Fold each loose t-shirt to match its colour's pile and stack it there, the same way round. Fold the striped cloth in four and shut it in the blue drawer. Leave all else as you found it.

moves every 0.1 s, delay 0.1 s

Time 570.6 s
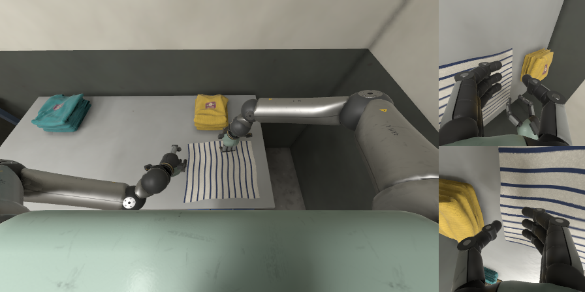C560 R511676355481596522515525404036t500472645i523526647m500526647r477526647e588573316 L457663328508570570498429571035t500527645i523474647m500475647r477474647e374593277 E500560

R543487512486505491500e490469509
R540483511488507492500e489472508
R536481510490508493500e492476505
R530481508492507495500e493480505
R523483506493506496500e492484503
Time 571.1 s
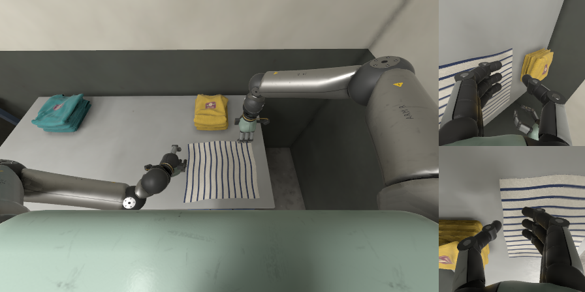C560 R533668361496600501505501400036t500472645i523526647m500526647r477526647e585558320 L457663328508571570498429571035t500527645i523474647m500475647r477474647e374593277 E500560

R516486505496504497500e493488503
R510491502498503498500e495492503
Re497498502
R501498499
hold
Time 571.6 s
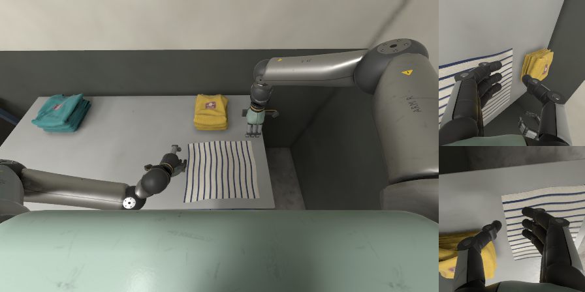C560 R539664363500600495499495400036t500472645i523526647m500526647r477526647e584554320 L457663328508571570498429571035t500527645i523474647m500475647r477474647e374593277 E500560

hold
R501502499 L503501501498500500500m500499500
R501504499 L504503505496500500500
R500504499 L503503506495500500500
R500504499 L503504504494500500500
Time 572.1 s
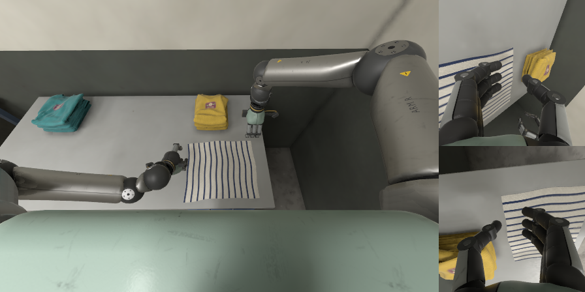C560 R539665363500600495499495400036t500472645i523526647m500526647r477526647e583555320 L458664330508574567498433574036t500528645i523474647m500474647r477474647e372590275 E500560

R501504499 L503505504494501501500e499510488
R501504499 L499506504494501501500
R501504499 L499506505494500501500
R501504499t500499500i500501500m500501500r500501500 L500506507493500501500r500499500
R501507500 L501508511490500501500t500501500i500499500
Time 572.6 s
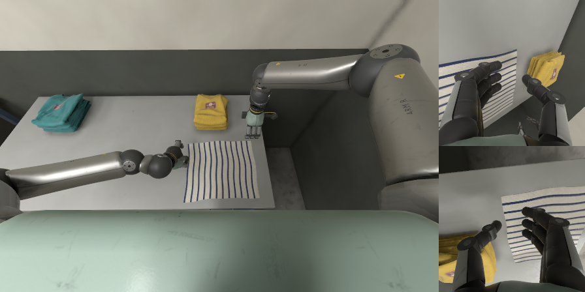C560 R539668364500600495499495400036t500472645i523526647m500526647r477526647e583557320 L459667335507581559499441581036t500528645i523474647m500474647r477474647e374596273 E500560

R501509500 L501511514488500501500
R501511500499500500500t500499500i500501500m500501500r500501500 L502512517486500502500m500499500r500499500
R501512500 L503513521484500502500
R501513500t500499500i500501500m500501500r500501500 L504514523483500502500t500501500i500499500r500499500
R501514499 L504514523482500503500e533494541
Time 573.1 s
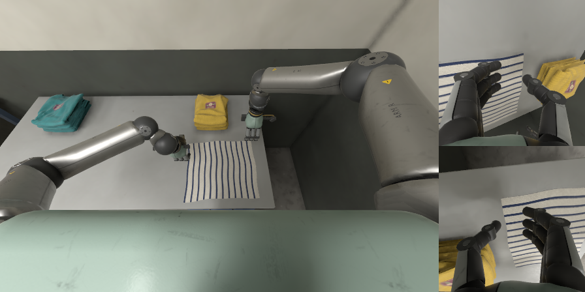C560 R540674364500600494499494400038t500471645i523527647m500527647r477527647e580561320 L460674345505593536500464593038t500528645i523473647m500473647r477473647e389602286 E500560

R501513499t500499500i500501500m500501500r500501500 L504513522483500502500t500502500i500499500m500499500r500499500e532485542
R501513499 L503512523484499502500e532484538
R501512500t500499500i500501500m500501500r500501500 L503512521485500502500i500499500e534485534
R501511500 L503511519486500502500e536485531
R501510499 L502509517488500501500e535485527
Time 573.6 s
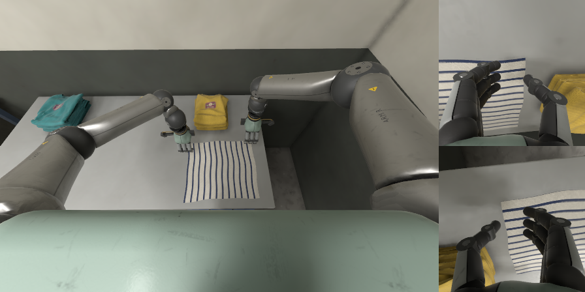C560 R540682364500600494499494400040t500470645i523528647m500528647r477528647e578566320 L461682356501600506501494600040t500530645i523472647m500472647r477472647e406594305 E500560

R500508498 L502508514490500501500e534485523
R500505499 L501505510493500501500e527488517
hold
hold
hold
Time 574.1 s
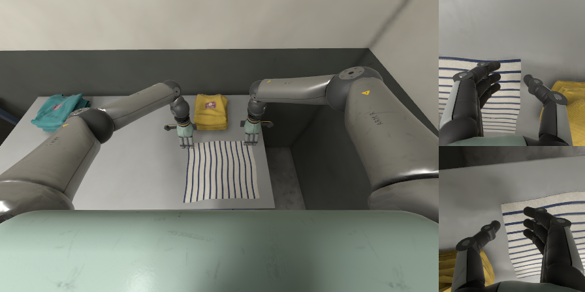C560 R540684364500600494499494400041t500470645i523528647m500528647r477528647e577568320 L462684360500600495501505600040t500530645i523472647m500472647r477472647e416590312 E500560

hold
hold
hold
L499499500
hold
L499499499
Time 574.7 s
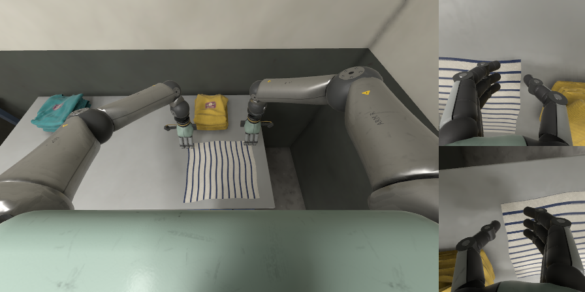C560 R540684364500600494499494400041t500470645i523528647m500528647r477528647e577568320 L461684361500600495501505600040t500530645i523472647m500472647r477472647e416590312 E500560

hold
hold
R500503499 L502503499
R500507499 L503507499e508499503
R500510499 L504510498e509499503
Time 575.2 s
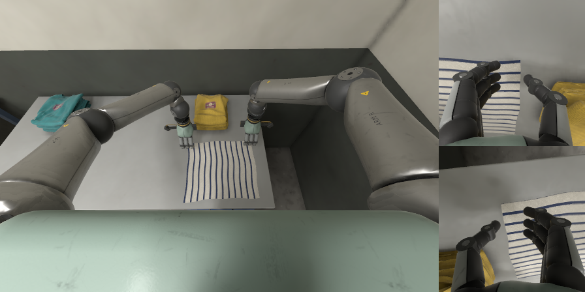C560 R540686364500600494499494400041t500470645i523528647m500528647r477528647e576569320 L462686361500600495501505600040t500530645i523472647m500472647r477472647e417590312 E500560

R500510500 L504510499e510500503
R499511499501500500500 L504512498
R499511499 L503511499500499500500
R499510499 L503510498
R499508499 L503508498
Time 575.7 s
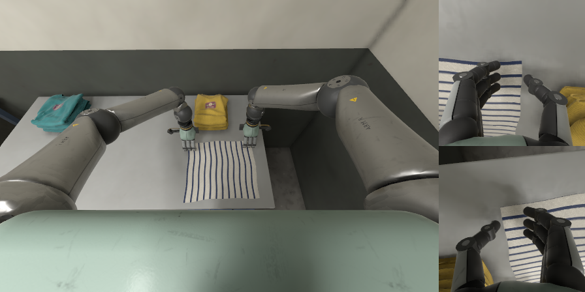C560 R539692365500600495499495400041t500470645i523529647m500528647r477528647e573573320 L464693360500600495500505600040t500530645i523472647m500472647r477472647e421591313 E500560

L502504499
R500500499
hold
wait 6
R500500498 L500500498
R500501498 L500501498
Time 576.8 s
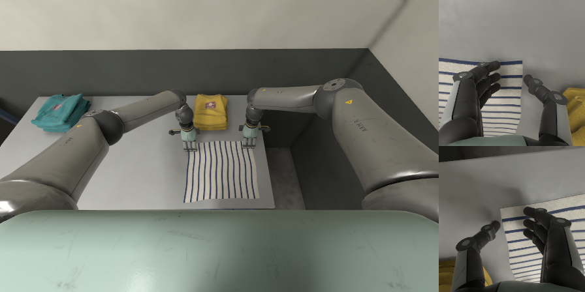C560 R539694365500600495499495400041t500470645i523529647m500528647r477528647e572575319 L464694360500600495500505600040t500530645i523472647m500472647r477472647e422592312 E500560

R500502499 L500502498
R500502499 L500502499
R500503498 L500502499
R500503498 L500502498
R500503498 L500503498
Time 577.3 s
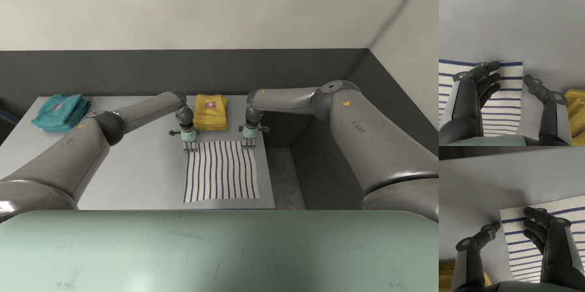C560 R539695365500600495499495400040t500470645i523529647m500528647r477528647e571576319 L464695361500600495500505600040t500530645i523472647m500472647r477472647e422593312 E500560

Rt500499500 Lt500501500
L500502498
Lt500501500
hold
Rt500498501 Lt500501500
hold
Rt500497501 L501502498
hold
R500503498 Lt500502500m500499499
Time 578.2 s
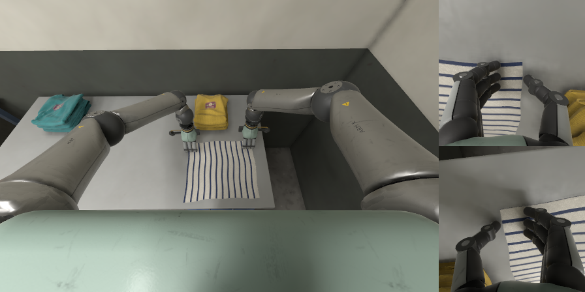C560 R539696366500600496499496400040t500471645i523529647m500528647r477528647e572576320 L464695361500600496500504600040t500530644i523472647m500472647r477472647e422593313 E500560

hold
Rt500496501 L500502498
hold
R500503497t500501500i500499499m500499499r500498499 L500502497t500499501i500502500m500502501r500501500
R500502496t500504499i500497499m500497499r500497499 Lt500498500i500503499m500501500r500502499
Rt500508498i500495499m500495499r500495499 L500502496t500492499i500505499m500504500r500505499
R500502495t500514497i500493499m500493499r500493499 Lt500485496i500508498m500507498r500509498
Rt500515496i500492499m500492499r500492499 L500502495t500484496i500508498m500508498r500509498
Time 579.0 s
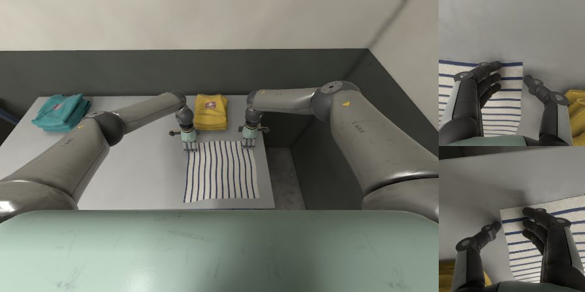C560 R539696365500600496499496400032t500475643i523525646m500525646r477525646e572576319 L464696361500600496500504600036t500528644i523475646m500474646r477475646e421593312 E500560

R501501495t500516495i500491498m500491498r500491498 L500501495t500482494i500511497m500510497r500511497
R501500496t500510498i500493499m500493499r500493499 L500500496t500484495i500511498m500510498r500510498
R501501497t500505499r500495499 L500501497t500490497m500508499
R500501497t500502501i500496500m500496500r500496500 L500501497t500495500i500505500m500506500r500505500
R500501497t500500501 L500501497t500500502m500503501
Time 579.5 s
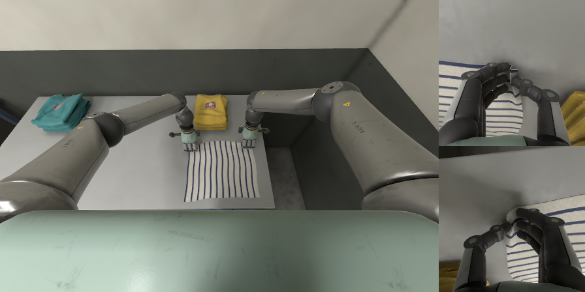C560 R539696364500600495499495400007t500491640i523515644m500515644r477515644e572576319 L464696359500600495500505600001t500506638i523489643m500487643r477489643e421593312 E500560

R500502497t500501501r500497500 Lt500502503i500501501r500501501
R500502497i500498501m500498501 L500502498t500503502
Rt500504499i500497500m500497500r500497500 L500503497t500502502i500500501
R500502498 Lm500500501r500500501
R500503497t500508497i500495499m500495499r500495499 L500502497t500497500i500502501m500502501r500502501
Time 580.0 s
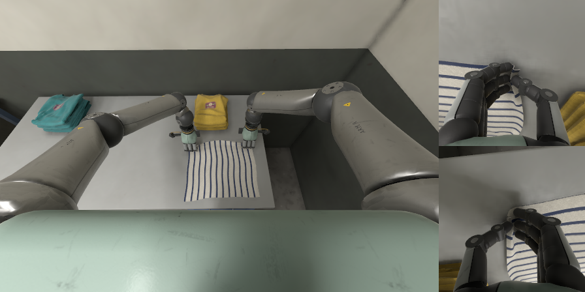C560 R539696363500600495499495400001t500492640i523511644m500511644r477511644e572576320 L464696359500600495500505600001t500508640i523492644m500490644r477491644e421594312 E500560

L500502496t500496499i500502500m500503500r500503500
R501502497t500511495i500494498m500493498r500494498 Lt500490496i500506499m500506499r500506499
R501502496t500512495i500495499m500492498r500495499 L499503496
R500502496t500512494i500495499m500491498r500495499 L499502496t500487494i500506498m500508498r500506498
R500503495t500513493i500496499m500490497 L499502495t500487493i500505498m500510497r500505498
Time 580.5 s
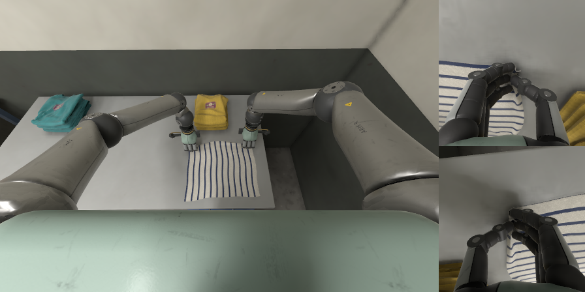C560 R539696362500600495499495400000t500494641i523505643m500511644r477504643e573576319 L464696358500600495500505600000t500506641i523497643m500490645r477497643e420594312 E500560

Rt500513493i500496499m500489497r500496499 Lt500487493r500505498
R501502497 Lt500488494i500503499m500512496
Ri500497499
Rt500514493m500488497
R501503497i500498499 Lt500489494r500503499
Rr500496498 Li500501500m500513496
Ri500498499m500487496
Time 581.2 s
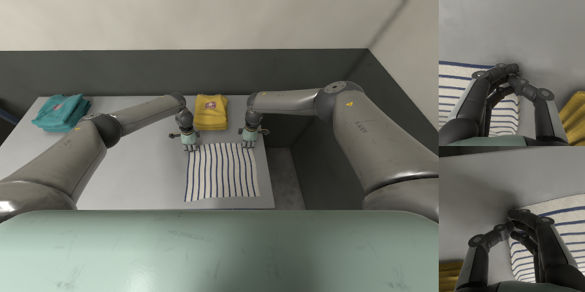C560 R538696362500600495499495400000t500495641i523501642m500512645r477502643e573576319 L464696358500600495500505600000t500502640i523502642m500489646r477501642e419594312 E500560

Lt500489494
Rt500514492r500496499 Lt500488494i500502500
hold
Lm500514495r500503499
Rr500496498 L500503497
R502502497 L500502497t500488493i500501499
R502500497501500500500 L500500497r500503499
R502498497 L499498496501500500500m500515495r500503499
R502495496501500500500i500498500m500486495 L499496496i500501500
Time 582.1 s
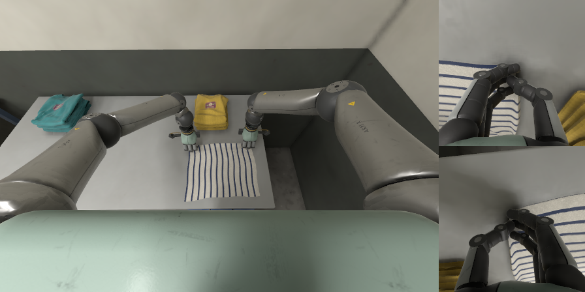C560 R539696361500600496499496400000t500500639i523500642m500510645r477500642e575575319 L464695357500600496500504600000t500498639i523504641m500489647r477503642e418593311 E500560

R501492496502500500500t500509495r500497499 L499493496502501500500r500503499
R501491497m500487495 L500491497t500491495i500501500m500516494
R500491497502500500500t500509496i500499500m500486495 L501491497501500500500i500502500
R500492497i500499500r500499500 L500492497501500500500t500491496m500517493r500501500
Ri500498500m500484494r500499500 Lr500501500
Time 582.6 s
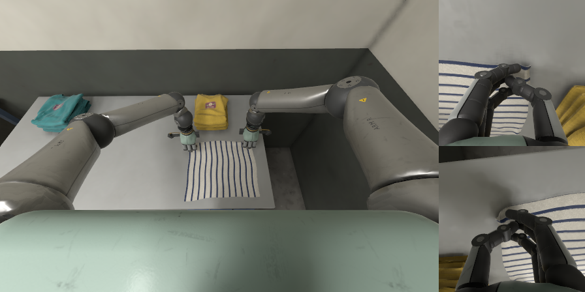C560 R539692360500600499499499400000t500503638i523498642m500512647r477497641e579572319 L464692356500600498501502600000t500497638i523506641m500489648r477506641e414592310 E500560

Rt500509496r500498500 Lt500491495i500501500r500501500
Rt500509495i500498500m500483493 Lt500490495i500501500m500519493r500502500
R500499499t500507496i500499500m500484494r500500501 L500499499t500492495i500500501m500517492r500500501
R500498498t500499500i500505502m500489496r500506502 L500498498t500502500i500493503m500511496r500493503
R500498497t500490505i500511504m500495498r500511504 L501498498t500511504i500488504m500505498r500488504
R499498497t500482505i500516504m500502499r500516504 L502498498t500518505i500483504m500498499r500483504
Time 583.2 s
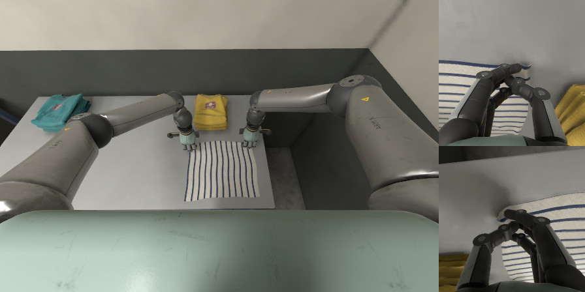C560 R539691360500600499499499400000t500501640i523499643m500512648r477499643e580572319 L464691355500600498501502600000t500498639i523503643m500488648r477503643e414592310 E500560

R499498497t500487504i500509503m500499499r500509503 L502498498t500512505i500491503m500501499r500491503
R499498496t500489503i500508502m500503500r500508502 L502498498t500511502i500492501m500497499r500492501
R499498496i500503501m500502500r500503501 L502499498t500506501
R499498497t500494501i500506500m500505500r500506500 L502499498t500507501i500493500m500495500r500493500
R499498497499500500500t500497501i500503500m500502500r500503500 L502498497t500503501i500496501m500498500r500496501
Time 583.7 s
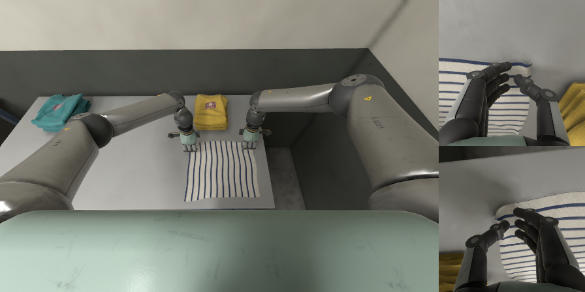C560 R538691358500600499499499400010t500486645i523513647m500513647r477512647e580571319 L465691355500600498501502600009t500514644i523489646m500487647r477489646e414592310 E500560

R499499496t500495500i500505500m500505500r500506500 L502498497499500500500t500505501i500494501m500495500r500494501
R499499497t500498500i500502500m500502500r500502500 Li500497500m500497500r500497500
R500498497t500495500i500505500m500505500r500505500 L501498499t500506501i500494500m500495500r500494500
Rt500493500i500507500m500507500r500507500 L501498498t500508500i500492500m500493500r500492500
R500499498t500490500i500510500m500509500r500510500 Lt500510500i500490500m500490500r500490500
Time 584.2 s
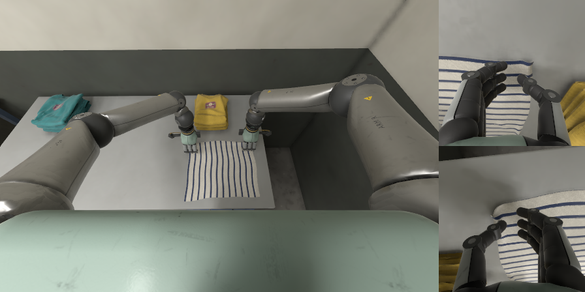C560 R538690357500600498499498400021t500480645i523519647m500519647r477519647e580571319 L466690354500600497501503600022t500520645i523481647m500481647r477481647e415592310 E500560

Rt500488500i500511500m500511500r500511500 Lt500511500i500489500m500489500r500489500
Rt500488500i500511500m500511500r500511500 Lt500512500i500488500m500488500r500488500
Rt500488500i500511500m500511500r500510500 Lt500511500i500490500m500490500r500490500
Rt500492500i500507500r500507500
hold
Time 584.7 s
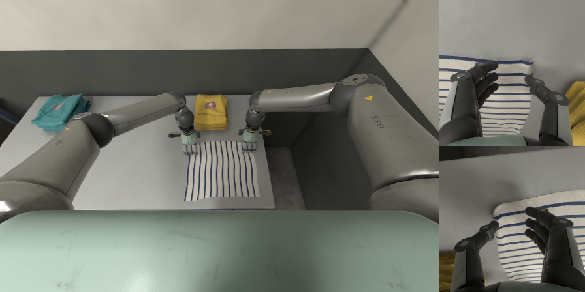C560 R538690357500600498499498400052t500465645i523534647m500534647r477534647e580571319 L466690354500600497501503600052t500535645i523466647m500465647r477465647e415592310 E500560

hold
hold
hold
R500503499 L500503499
R500506499 L500506499
R500508498500501500500 L500508499
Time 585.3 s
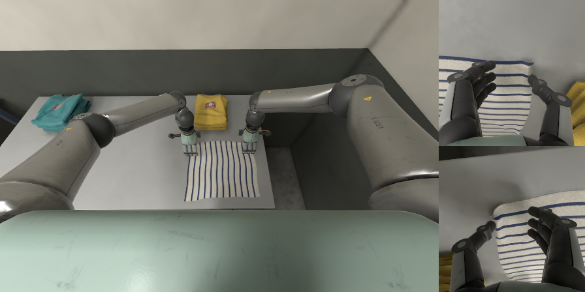C560 R538692357500600497500497400058t500462645i523536647m500537647r477536647e580572319 L466692354500600497501503600057t500538645i523464647m500464647r477464647e416593310 E500560

R500507499 L500507499
R500504499 L500504499
hold
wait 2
R501500499 L500501499
R500502499 L500502499
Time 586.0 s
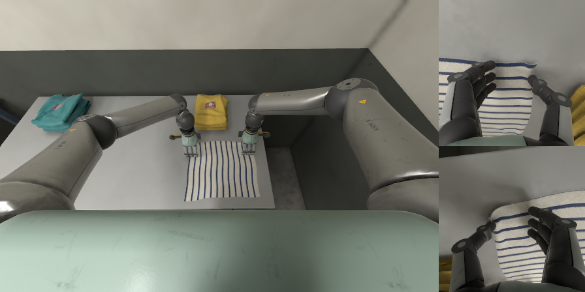C560 R538694357500600497499497400058t500462645i523536647m500537647r477536647e579574318 L466694354500600497501503600057t500538645i523464647m500464647r477464647e416594310 E500560

R500503498 L500502499
R500502499 L500502499
R501502499 L500503498
R500503499 L500503498
R500503498 Lt500501500
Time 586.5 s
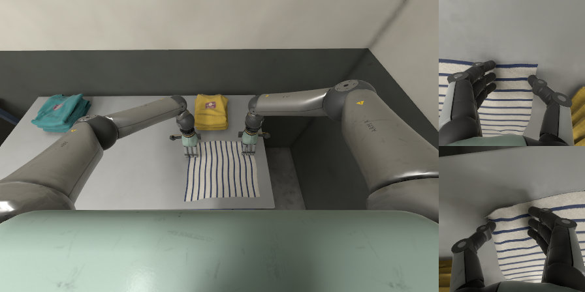C560 R538695357500600498499498400058t500462645i523536647m500537647r477536647e578575319 L466695355500600498501502600057t500538645i523464647m500464647r477464647e417594310 E500560

hold
Rt500499500
R500503498
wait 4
Ri500501500m500500499
hold
Rt500498501
hold
Rt500501501i500498500m500499501r500499500 Lt500499501i500501500m500502500r500501500
Rt500503500 L500503498t500497500i500502500r500502500
Rt500506499i500497499m500497500r500497499 Lt500493499i500504499m500504499r500504499
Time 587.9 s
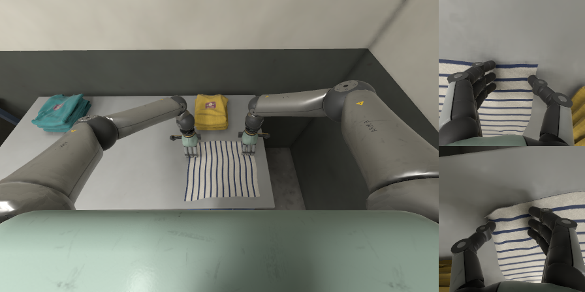C560 R538696358500600499498499400057t500462645i523536647m500537647r477536647e579575319 L466695355500600498501502600056t500538645i523464647m500464647r477464647e417594311 E500560

Rt500509498i500496499m500495499r500495499
R500502497t500510498i500495499m500495499r500495499 L500502497499500500500t500493499i500504499m500504499r500503499
Rt500510499i500495500m500495500r500494500 Lt500493500i500504500m500504500r500503500
R501502496t500508500i500495500m500495500r500495500 Lt500493500i500504500m500504500r500504500
Ri500495500m500495500r500495500 L500502496t500493500i500504500m500504500r500505500
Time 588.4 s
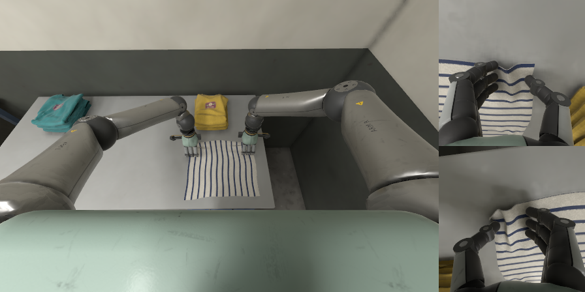C560 R538696357500600498499498400041t500472643i523531646m500531646r477530646e579575318 L466696355500600498501502600044t500531644i523469646m500469646r477469646e416594310 E500560

Rt500502501 Lt500496500i500503500m500504500
R500503498 L499503497i500503500
Rt500499501 Lt500499500
Rt500498501 Lt500501500i500501500
R500502497t500495502i500501501m500501501r500502501 Lt500503501i500498500m500499500r500499500
R500503497t500494502i500502501m500502501r500503501 Lt500504502i500497501m500498501r500498501
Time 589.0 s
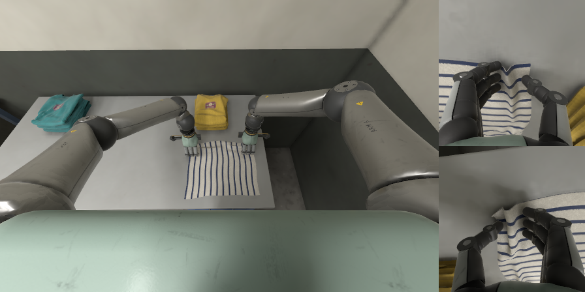C560 R538696357500600498498498400034t500475643i523527646m500527646r477526646e579575319 L466696355500600498501502600036t500527644i523474646m500473646r477473646e416595310 E500560

Rt500494502
R500503498t500493501i500502500m500502500 Lt500505501m500498500
Rt500492501m500502500r500502500 Lt500505501m500498500
Rt500492501i500502500m500502500 Lt500506501
R501502498t500496501i500499500m500499500r500499500 Lt500502501i500501500m500501500r500502500
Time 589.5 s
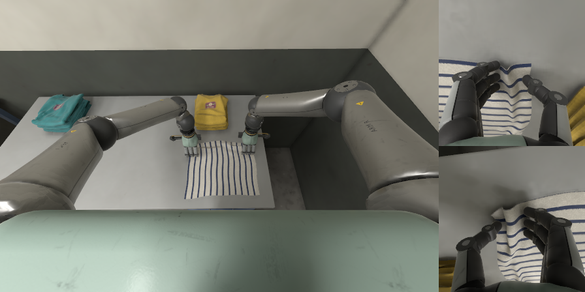C560 R538696357500600498499498400040t500472644i523529646m500529647r477529647e578575319 L466696355500600498501502600039t500528644i523471647m500471647r477471647e416595310 E500560

Rt500501501 L500502498t500498501i500502500
Rt500506500i500497500m500496500r500496500 Lt500495499i500504499m500503499r500503499
R501503498t500510498i500495499m500495499r500495499 Lt500495499m500503499r500503499
Rt500511498i500494499m500494499r500494499 L499503497t500494499i500503499m500504499r500503499
Rt500509498i500495499m500494499r500495499 Lt500494499i500503500m500504500r500504500
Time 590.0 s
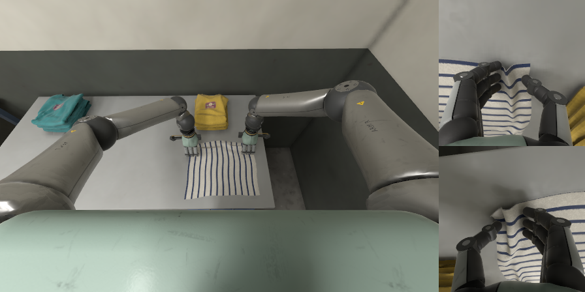C560 R538696357500600498499498400031t500477643i523525646m500525646r477525646e579575318 L466696354500600498501502600034t500525643i523475646m500474646r477474646e416595310 E500560

Rt500507499i500496500r500495500 Lt500493499i500504500m500504500r500504500
Rt500504500i500496500m500496500 L500502497t500490498i500506499m500506499r500506499
R500502498r500497500 L500502497t500490498i500507499m500506499r500506499
Rm500498500 Li500506499m500506499r500506499
Rt500499501 L500502498t500497500m500504500
